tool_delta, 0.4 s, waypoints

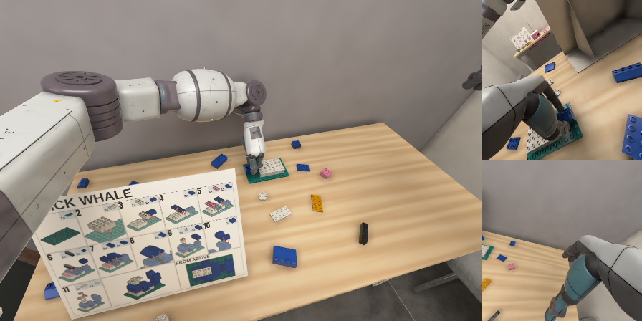R 485 190 344, 0 100 0, 19 0 98, 119, tips 21 -14 152, 30 130 154, 6 130 155. L 41 553 501, 1 100 0, -25 0 97, 12, tips 21 -35 153, 23 -81 155, 9 -55 79. Base. Head 11 46. Camera 595, 0 72 69, 100 0 0

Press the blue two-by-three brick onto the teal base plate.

L498500505500501499488t502479493i504521494m500500500 B500500500 E499500
